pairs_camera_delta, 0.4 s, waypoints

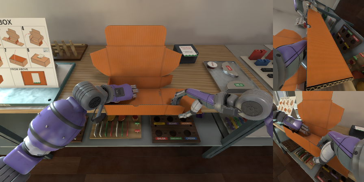R 163 71 489, -52 61 60, -35 -79 51, 41, tips 15 19 124, 21 75 125, 4 75 125, -12 76 122. L -59 25 578, -9 9 99, -97 20 -11, 79, tips 12 1 124, 21 -93 125, 4 -93 125, -12 -94 122. Base. Head 0 48. Camera 1301, 0 -67 -74

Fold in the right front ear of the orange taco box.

R: position x=+3 y=-27 z=+46 rotation rx=-1.2 ry=+7.5 rz=+1.5 grip=+1 thumb thumb_x=+0 thumb_y=-1 thumb_z=+0 index index_x=+0 index_y=+0 index_z=+0 middle middle_x=+0 middle_y=+0 middle_z=+0 ring ring_x=+0 ring_y=+0 ring_z=+0 | L: position x=-1 y=+9 z=+10 rotation rx=-1.3 ry=+0.1 rz=+0.1 grip=-15 thumb thumb_x=+14 thumb_y=-6 thumb_z=+1 index index_x=+5 index_y=-2 index_z=+0 middle middle_x=+0 middle_y=+0 middle_z=+0 ring ring_x=+0 ring_y=+0 ring_z=+0 | base forward=+0 left=+0 turn_left=+0.0
